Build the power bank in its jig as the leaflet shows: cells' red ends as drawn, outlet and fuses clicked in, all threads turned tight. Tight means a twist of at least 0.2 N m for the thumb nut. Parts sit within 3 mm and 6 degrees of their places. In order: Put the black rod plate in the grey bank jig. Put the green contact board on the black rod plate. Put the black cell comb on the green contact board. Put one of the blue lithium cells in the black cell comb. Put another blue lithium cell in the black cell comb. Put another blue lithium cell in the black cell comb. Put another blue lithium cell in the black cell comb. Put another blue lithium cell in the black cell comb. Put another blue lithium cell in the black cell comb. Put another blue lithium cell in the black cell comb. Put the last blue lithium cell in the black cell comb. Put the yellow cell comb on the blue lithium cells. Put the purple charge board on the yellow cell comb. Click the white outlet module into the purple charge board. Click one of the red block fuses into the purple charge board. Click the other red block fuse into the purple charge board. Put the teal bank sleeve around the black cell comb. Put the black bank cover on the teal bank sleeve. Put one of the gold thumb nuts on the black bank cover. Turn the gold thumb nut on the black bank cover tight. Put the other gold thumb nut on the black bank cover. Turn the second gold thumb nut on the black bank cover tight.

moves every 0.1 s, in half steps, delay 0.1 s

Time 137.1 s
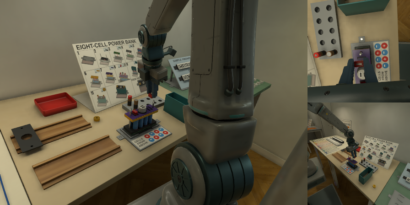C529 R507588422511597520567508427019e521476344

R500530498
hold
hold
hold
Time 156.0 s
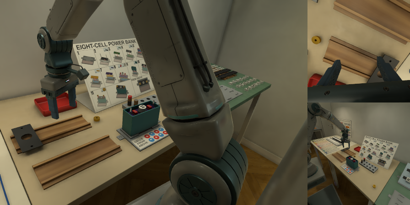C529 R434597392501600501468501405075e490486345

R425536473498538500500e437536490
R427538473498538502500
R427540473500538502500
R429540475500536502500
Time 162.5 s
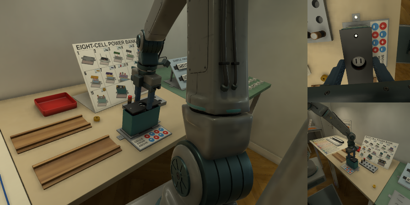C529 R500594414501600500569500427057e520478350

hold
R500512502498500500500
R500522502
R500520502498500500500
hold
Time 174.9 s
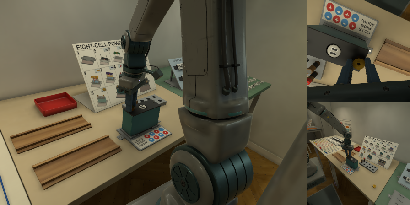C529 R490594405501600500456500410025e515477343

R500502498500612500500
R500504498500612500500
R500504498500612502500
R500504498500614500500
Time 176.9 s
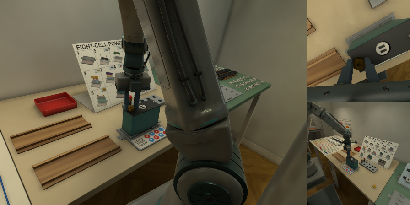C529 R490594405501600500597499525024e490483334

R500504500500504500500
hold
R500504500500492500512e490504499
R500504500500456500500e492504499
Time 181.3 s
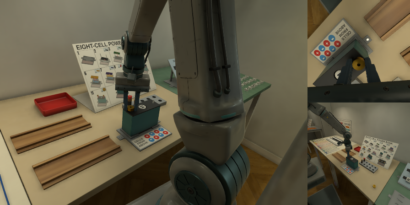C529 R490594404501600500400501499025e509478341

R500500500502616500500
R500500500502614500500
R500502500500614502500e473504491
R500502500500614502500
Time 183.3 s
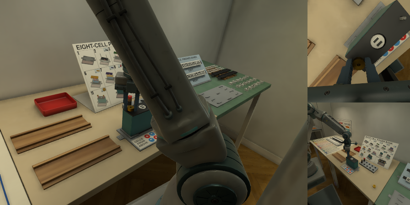C529 R490594404501600500600499508030e476490330

R502500500500386500500e566462517
R502498500500386500500
R500498500500386500500
R500498502500386500500
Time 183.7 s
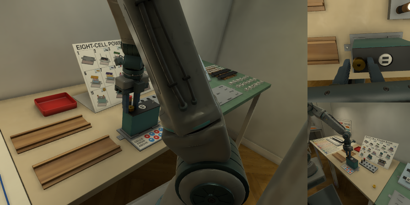C529 R490595404501600500562500578035e487484333

R500500500500386500500
R500498500500386500500
R500498500500386500500
R500498500500386500500
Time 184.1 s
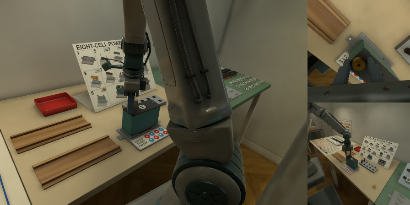C529 R490595404501600500485500599035e496480336

R500500500500386500500
R500500500500388500500
R500500500500388500500
R500500500500386500500
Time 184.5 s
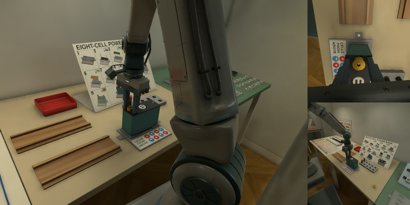C529 R490595404501600500418500557035e503478339

R500500500500386498500
R500500500500386498500
R500498500500386500500
R502498500498386500500
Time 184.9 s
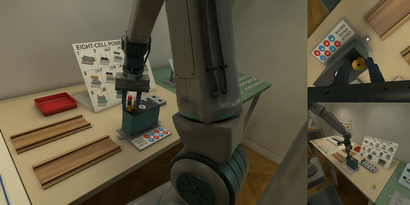C529 R489595404501600500402501480035e507478340

R500500500500386498500
R500500500500386498500
R500500500500386500500
R500500500500386500500
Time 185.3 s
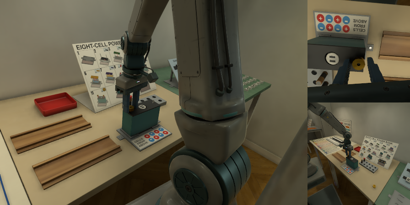C529 R490594404501600500448501415035e511477342

R500500500500386500500
R500498500500386500500
R502498502500394500500e504500504
R500500500500432500500
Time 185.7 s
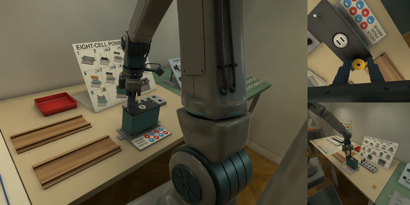C529 R490594404501600500526500403035e514477343

R498500498500480500465
R500500500500540500500
R502500502500586500500
R500500500500610500500
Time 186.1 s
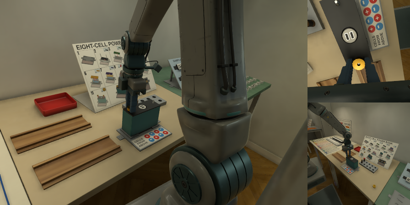C529 R490594404500600500544500410024e514477343

R500500500500616500500
R500500500500616500500
R500500500500614500500
R500500500500614500500
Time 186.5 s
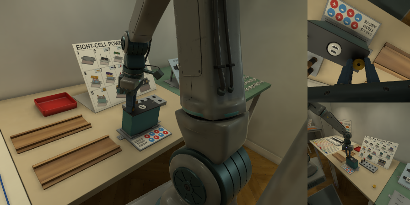C529 R490594404501600500466500406024e511477342

R500500500500614500500
R500500500500614500500
R500502500500614500500
R500502500500614500500e477504490
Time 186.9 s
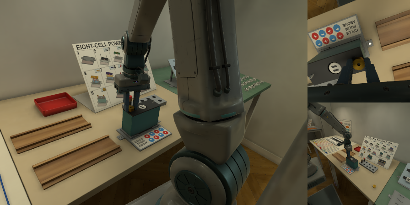C529 R490594404501600500408501460024e508477341

R500502500502614500500
R500502500502614500500
R500502500500614500500
R500502500500614500500
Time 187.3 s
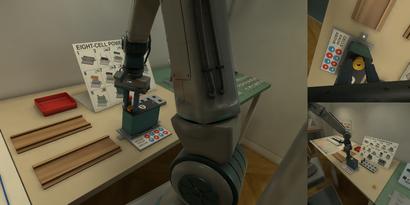C529 R490594404501600500408501539024e504478339

R500502500500614502500
R500502500500614500500e467510487
R500502500500614500500
R500502500502614500500
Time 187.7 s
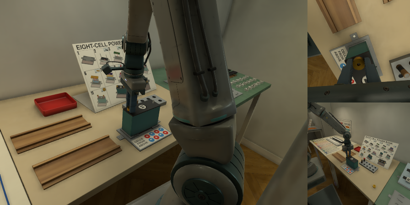C529 R490594404501600500466501594024e499480337

R500502500502614500500
R500502500500614500500
R500502500500614500500e446522483
R500502500500614500500
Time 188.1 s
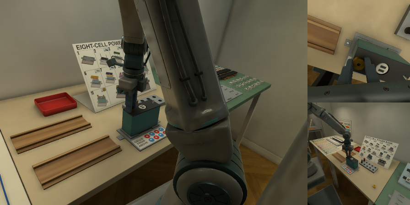C529 R490594404501600500545500589024e491482334

R500504500500614500500
R500504500500614500500
R500504500500606498500e434542485
R500504500500568498500
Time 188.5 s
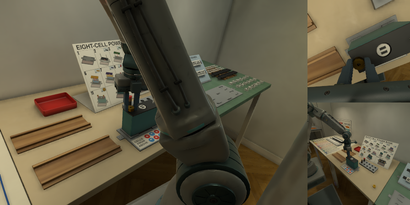C529 R490594404500600500596500529024e480488331

R500504500500528500500e473520495
R500504500500504500500
hold
R500504500500490500512
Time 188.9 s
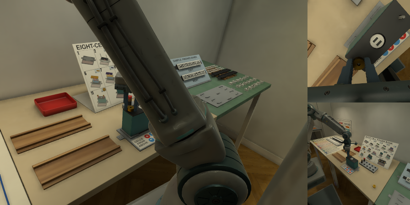C529 R490594404501600500600499498024e473492329

R500504500500454500500
R500502500500412498500
R502498500500390500500
R500498500500386500500
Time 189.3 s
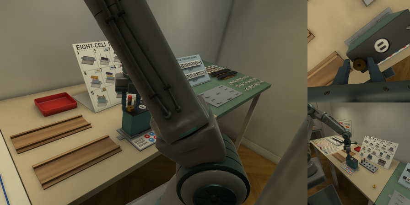C529 R490595404501600500596499528036e477490330

R500498500500386500500
R500498500500386500500
R500500500500386500500
R500500500500386500500
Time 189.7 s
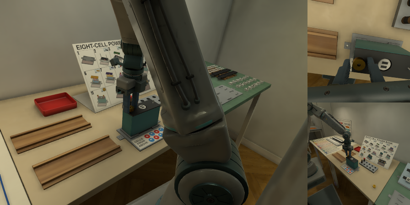C529 R490595404501600500545499589036e489483334

R500498500500386500500
R500498500500386500500
R502500502500386500500
R500500500500386498500
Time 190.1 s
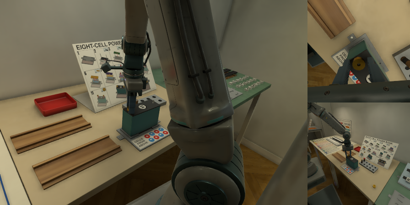C529 R490595404501600500466500594036e498480337

R500498500500386500500
R500498500500386500500
R502500500500386500500
R500500500500386498500
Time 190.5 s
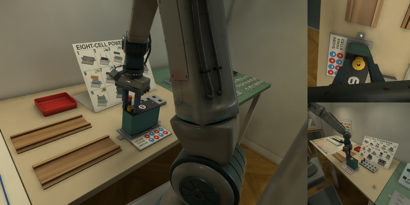C529 R490594404500600500408500539036e504478339

R500500500500386498500
R500500500500386500500
R500500500498386500500
R500498500500386500500
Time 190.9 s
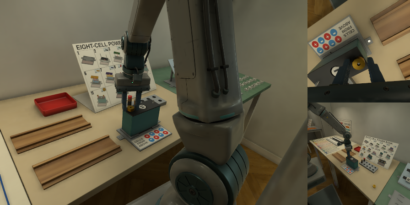C529 R490595404501600500408501460036e508478341

R500500500500386498500
R502500500500388498500
R500500500500386500500
R500498500500386500500
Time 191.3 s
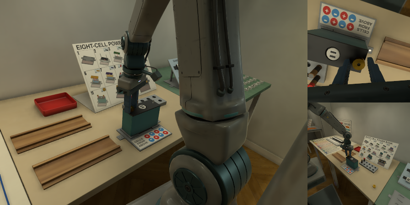C529 R490594404501600500466500406036e512477342

R500498500500386500500e506498503
R500500500500394500500
R500500500500432500500
R502500500500480500465
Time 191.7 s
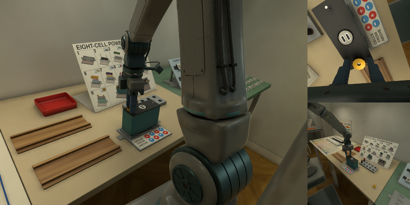C529 R489594404501600500544500410036e514477343

R500500500500540500500
R500500500500586500500
R500500500500610500500
R500500500500614500500
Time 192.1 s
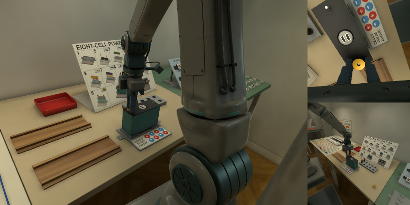C529 R490594404501600500527500404025e513477343

R498500500500614500500
R498502500500614500500
R500502500500616500500
R500502500500616500500
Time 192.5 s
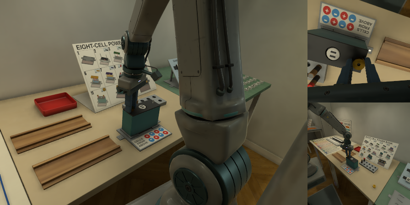C529 R490594404501600500449500414025e511477342

R500502502500614500500e479504490
R500502502502614500500
R500502502502614500500
R500502502500614500500
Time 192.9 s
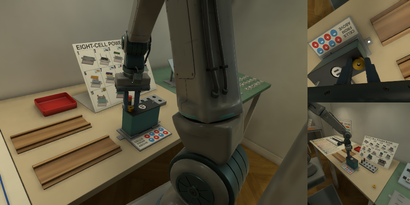C529 R490594404501600500402501479025e507478340

R500502502500614500500
R500502502502614500500
R500502502502614500500e471506489
R500502502500614502500
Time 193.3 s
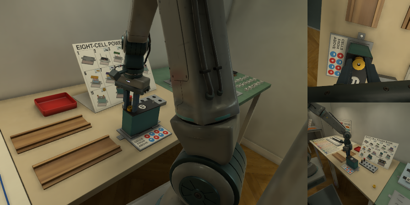C529 R489594404501600500418501557025e503479338

R500502500500614502500
R502502500500614500500
R502502500500614500500e456514484
R502502500500614498500
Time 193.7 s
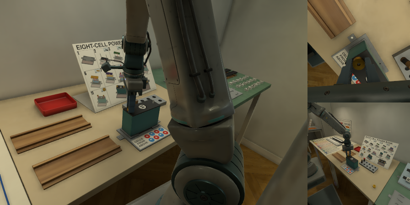C529 R489594404500600500485500599025e497480336

R500504500500614498500
R500504500500614500500
R500504500500614500500
R500504500500614500500
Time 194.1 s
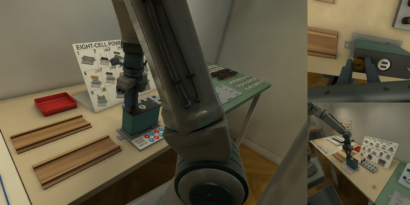C529 R490594404500600500561500579025e487484333

R500504500500614498500
R500504500500608498500e434544483
R500504500500570500500e448536487
hold
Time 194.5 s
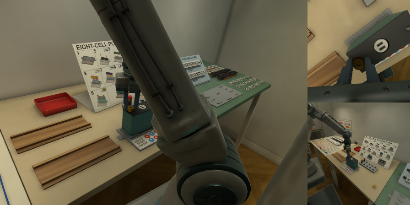C529 R490594405501600500599499511025e475491330

hold
hold
R500504498500454498511
R500504498500408498500
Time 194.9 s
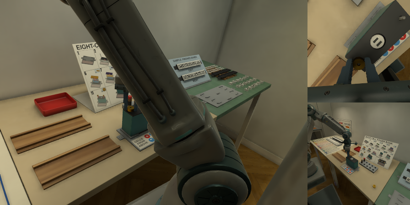C529 R490594405500600500600500499025e472493329

R500502500500386500500
R502498502500386500500
R500498500500386500500
R500498500500386500500
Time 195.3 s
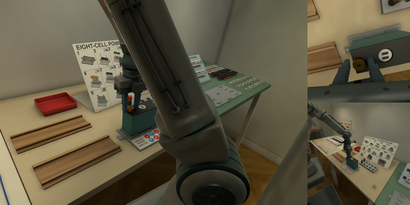C529 R490595404501600500576499564036e482486332

R500500500498386500500
R500500500498388500500
R500500502500388500500
R500498500500386500500
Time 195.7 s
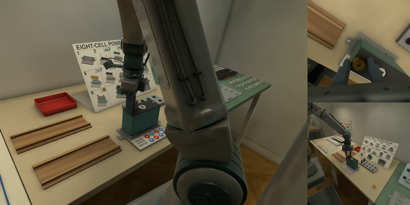C529 R490595404501600500506500600036e493482335

R500498500500386500500
R500500500500386500500
R502500500500386500500
R500500500500386500500
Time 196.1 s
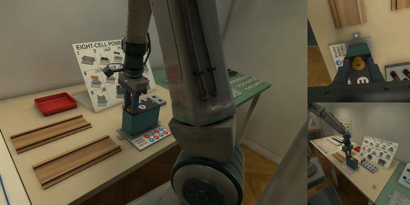C529 R490595404501600500431500573036e501479338

R500500500500388500500
R500500500500388500500
R500500500500386498500
R500500500500386498500
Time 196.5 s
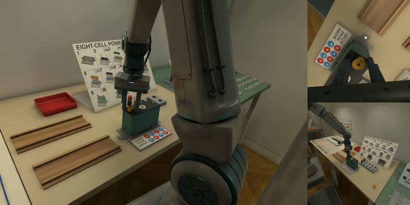C529 R490595404500600500400500500036e506478340

R500498500500386500500
R500498500498386500500
R502500500500386500500
R500502500500388500500
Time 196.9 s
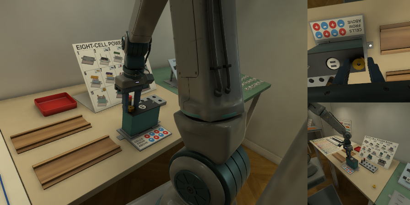C529 R490595404500600500431500427036e510477342

R500500500500388498500e506500503
R500498500500386498500
R500500500500386500500
R502500500500394500500
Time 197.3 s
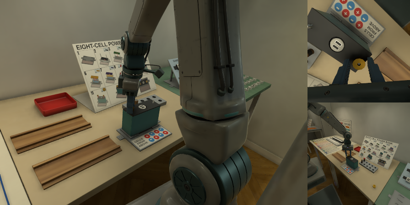C529 R489595404501600500505500400036e512477343

R500500500500432500500
R498500500500480500465
R500500500500540500500
R502500500500586500500
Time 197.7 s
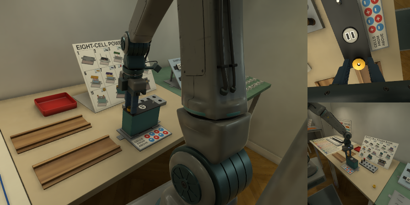C529 R489595404501600500552500415034e514477344

R500500500500610500500
R500500500500614500500
R500500500500614500500
R500500500500614500500
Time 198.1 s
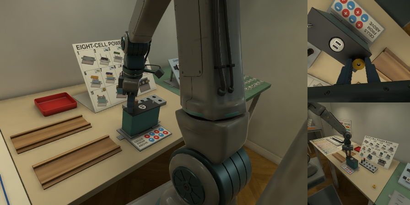C529 R490595404501600500486500401025e512477343

R500500500500614500500e479502490
R500500500500614500500
R500500500500614500500
R500500500502614500500
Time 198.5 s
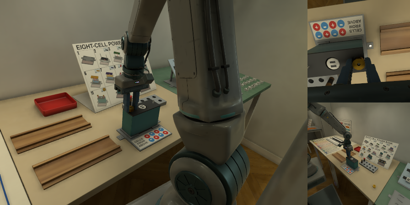C529 R490595404501600500418500442025e508478341

R500500500502614500500
R500500500500614500500
R500500500500614500500
R500502500500614500500e471506489
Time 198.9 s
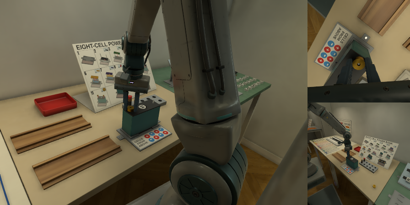C529 R490595404501600500402501520025e505478339

R500502500500614500500
R500502500500614500500
R500502500502614500500
R500502500502612500500
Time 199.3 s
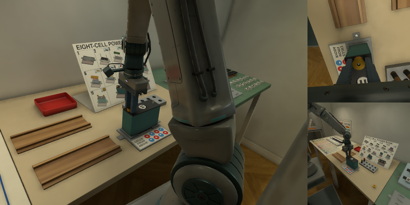C529 R490595404501600500447501585025e499480337

R500502500502612500500e458514484
R500502500500614500500
R500502500500614500500
R500502500500614500500
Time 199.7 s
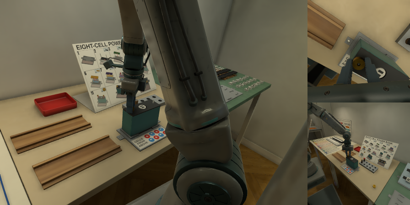C529 R490595404501600500525500597025e491482335

R500502500500614500500
R500502500500608500500
R500502500502570500500
hold
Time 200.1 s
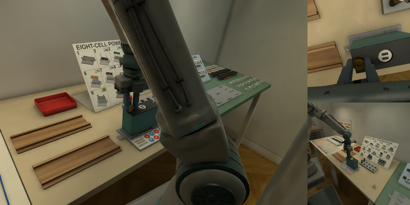C529 R490595405501600500587500550024e481487332

R500502498500506500500
hold
R500502498498510500500
R500502498498548500500e467522493
